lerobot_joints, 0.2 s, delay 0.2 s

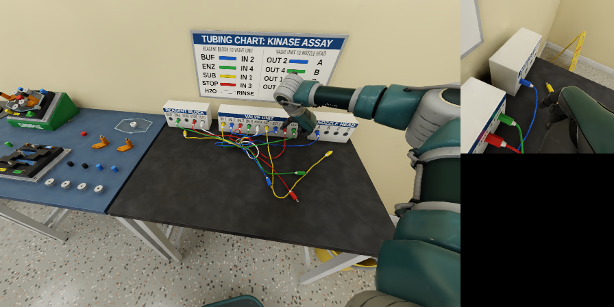R joints 108 51 -119 85 -108 91 -29, 606 -385 101, 34 1 -94, -36 -92 -14, 63, tips 15 -7 124, 15 99 125, 6 44 74, -10 40 66, -21 39 60. Torso joints 655. Base. Head -12 46. Camera 133 -21 528, 68 -14 -72, -20 -98 0
{"j1.pos": 107.9, "j2.pos": 50.9, "j3.pos": -119.0, "j4.pos": 84.8, "j5.pos": -107.7, "j6.pos": 91.3, "j7.pos": -28.9, "grip.pos": 66, "thumb_x.pos": 15.1, "thumb_y.pos": -6.8, "thumb_z.pos": 124.1, "index_x.pos": 15.1, "index_y.pos": 99.1, "index_z.pos": 124.6, "middle_x.pos": 6.0, "middle_y.pos": 43.5, "middle_z.pos": 74.3, "ring_x.pos": -10.1, "ring_y.pos": 40.1, "ring_z.pos": 66.0, "little_x.pos": -21.2, "little_y.pos": 39.2, "little_z.pos": 59.6, "t1.pos": 655.5, "forward.pos": 0.0, "left.pos": 0.0, "turn_left.pos": 0.0, "pan.pos": -11.6, "tilt.pos": 46.1}

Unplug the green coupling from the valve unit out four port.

{"j1.pos": 107.9, "j2.pos": 50.9, "j3.pos": -119.0, "j4.pos": 84.8, "j5.pos": -107.7, "j6.pos": 91.3, "j7.pos": -29.0, "grip.pos": 33, "thumb_x.pos": 15.1, "thumb_y.pos": 15.8, "thumb_z.pos": 124.4, "index_x.pos": 15.1, "index_y.pos": 76.0, "index_z.pos": 125.3, "middle_x.pos": 6.0, "middle_y.pos": 43.5, "middle_z.pos": 74.4, "ring_x.pos": -10.2, "ring_y.pos": 40.0, "ring_z.pos": 66.0, "little_x.pos": -20.8, "little_y.pos": 39.2, "little_z.pos": 59.7, "t1.pos": 655.5, "forward.pos": 0.0, "left.pos": 0.0, "turn_left.pos": 0.0, "pan.pos": -11.6, "tilt.pos": 46.1}
